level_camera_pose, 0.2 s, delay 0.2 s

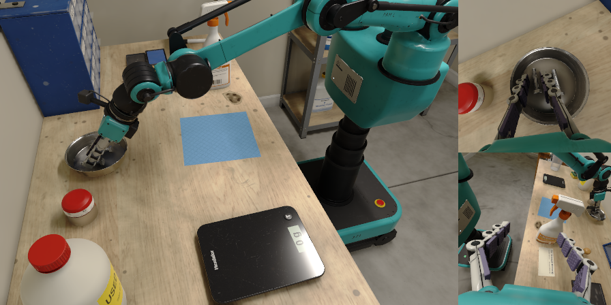R 13 367 1090, 20 57 -79, -97 0 -25, 100. L -334 572 586, -61 79 -3, -5 0 100, 25. Camera 615, 0 69 72, 100 0 0
R503592522520557421403500475100 L417643396439579497495500600025

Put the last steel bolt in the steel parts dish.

L418632397439579497495500600036
